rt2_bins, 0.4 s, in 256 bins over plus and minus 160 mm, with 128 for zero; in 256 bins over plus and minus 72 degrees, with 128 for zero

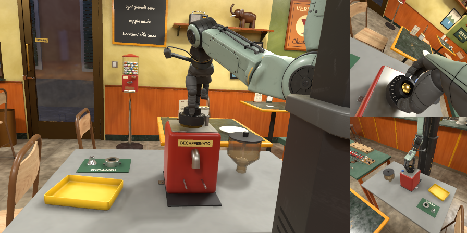R 471 247 282, 0 0 -100, 100 -1 0, 60, tips 20 17 149, 31 95 150, 8 95 150, -13 48 80. Camera -325 216 418, 97 11 -21, 12 -99 5

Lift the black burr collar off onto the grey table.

0 128 128 128 128 128 70 154 128 135 128 128 122 128 128 121 128 128 128 128
